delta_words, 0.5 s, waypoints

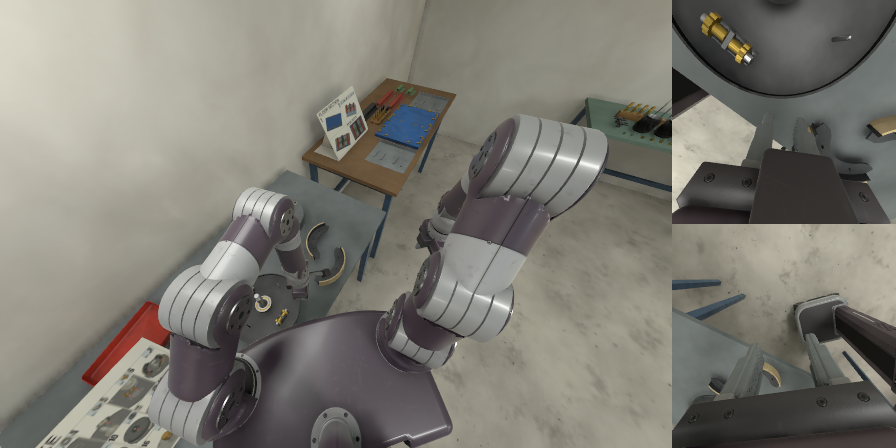R 269 603 326, 0 100 0, 17 0 -99, 54. L -118 813 282, 0 100 0, -3 0 100, 27. Base. Camera 914, 0 81 59, 100 0 0

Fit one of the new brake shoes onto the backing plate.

R right 0 L right 42 down 9 away 37 cw 38 close 3 B500500500
